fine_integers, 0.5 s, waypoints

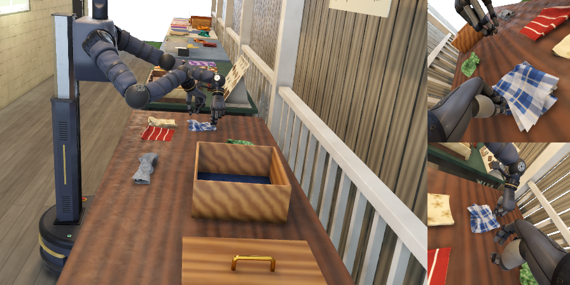R 494 -133 123, 0 0 -100, 70 72 0, 23, tips 15 28 124, 24 66 125, 7 66 125, -10 40 66, -22 39 59. L 615 26 29, 0 1 -100, 7 100 1, 0, tips 13 -35 127, 22 -46 124, 5 -48 126, -10 -43 56, -22 -42 51. Base. Camera 325 -2143 686, 13 93 -33, 99 -11 8
49445,-13276,12308,11835,29077,6,2326,1527,2778,12397,2381,6616,12533,653,6592,12510,-981,4019,6615,-2157,3892,5936,61478,2643,2882,-1121,-31367,-216,0,1299,-3480,12690,2210,-4643,12425,466,-4808,12622,-969,-4263,5593,-2198,-4175,5068,0,0,0

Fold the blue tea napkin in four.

49435,-13351,12315,11834,29075,8,2342,1520,2764,12398,2368,6583,12539,655,6585,12505,-990,4018,6563,-2094,3876,5901,64231,2118,6255,675,-31399,-118,0,1699,-6474,11675,2054,-4003,12086,461,-3775,12027,-980,-4219,5613,-2123,-4062,5185,-15,0,4
